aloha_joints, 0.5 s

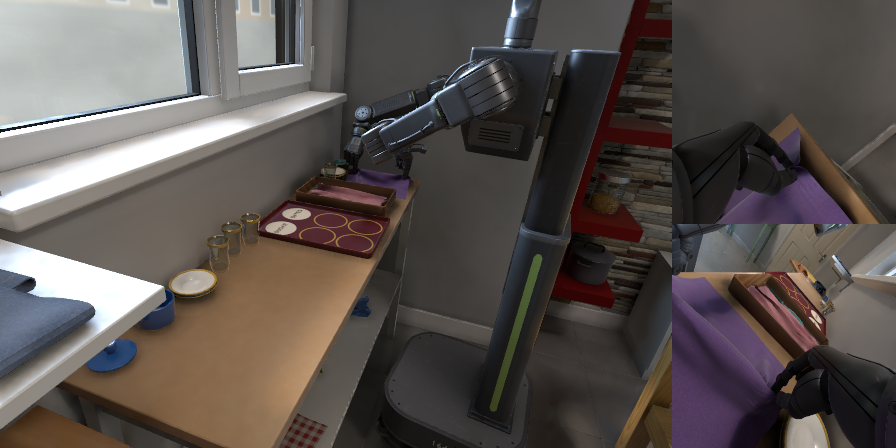R joints 72 43 -97 61 128 -61 -98, 553 -243 48, 7 1 -100, -13 99 0, 0, tips 11 38 102, 20 43 104, 5 38 53, -9 36 47, -18 35 42. L joints 55 -12 -90 73 52 -51 5, 361 -269 48, 0 1 -100, -14 99 1, 0, tips 14 -33 103, 15 -45 103, 5 -38 53, -8 -36 47, -19 -35 43. Torso joints 744. Base. Camera -54 1107 514, 40 -81 -43, -88 -47 5
[0.967, -0.215, -1.572, 1.266, 0.915, -0.882, 0.086, 0.00, 0.014, -0.033, 0.103, 0.015, -0.045, 0.103, 0.005, -0.038, 0.053, -0.008, -0.036, 0.047, -0.019, -0.035, 0.043, 1.252, 0.750, -1.693, 1.068, 2.237, -1.064, -1.717, 0.00, 0.011, 0.038, 0.102, 0.020, 0.043, 0.104, 0.005, 0.038, 0.053, -0.009, 0.036, 0.047, -0.018, 0.035, 0.042, 0.744, 0.000, 0.000, 0.000]

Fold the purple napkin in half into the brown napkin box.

[1.028, -0.170, -1.520, 1.400, 0.931, -0.968, 0.136, 0.00, 0.014, -0.048, 0.097, 0.016, -0.034, 0.099, 0.005, -0.038, 0.053, -0.008, -0.036, 0.047, -0.018, -0.035, 0.043, 1.359, 0.809, -1.715, 1.247, 2.126, -1.028, -1.565, 0.00, 0.014, 0.048, 0.098, 0.017, 0.032, 0.098, 0.005, 0.038, 0.053, -0.009, 0.036, 0.047, -0.018, 0.035, 0.042, 0.744, 0.000, 0.000, 0.000]
